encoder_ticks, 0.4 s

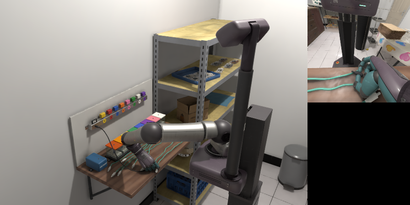R joints -49 83 -56 84 -129 -94 11, 399 65 853, -17 -44 -88, -92 39 -2, 0, tips 20 37 104, 22 58 104, 6 42 66, -10 40 61, -21 40 55. Torso joints 760. Base. Camera -328 1153 1854, 51 -76 -41, -83 -56 0
1486,2990,1414,3003,586,974,2174,0,20,37,104,22,58,104,6,42,66,-10,40,61,-21,40,55,760,0,0,2048

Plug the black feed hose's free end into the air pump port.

1483,3003,1419,3003,593,992,2177,0,20,50,98,21,47,100,7,44,63,-10,41,57,-21,40,52,759,0,0,2048
